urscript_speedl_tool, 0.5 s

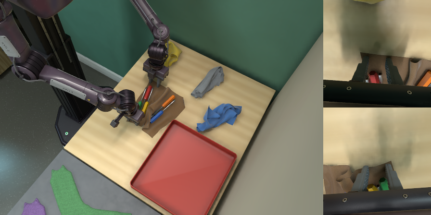R -102 1143 563, 5 100 8, -85 0 53, 33. L -9 1143 767, -5 99 -9, 84 0 -54, 33. Base. Camera 1957, 2 88 48, 100 -2 0

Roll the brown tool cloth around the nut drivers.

speedl(in_tool([0.001, 0.011, 0.000, 0.00, 0.00, 0.00]), a=5) # right
rq_move(219) # right
speedl(in_tool([0.000, -0.010, 0.000, 0.00, 0.00, 0.00]), a=5) # left
rq_move(215) # left
set_base([0.000, 0.000, 0.000])
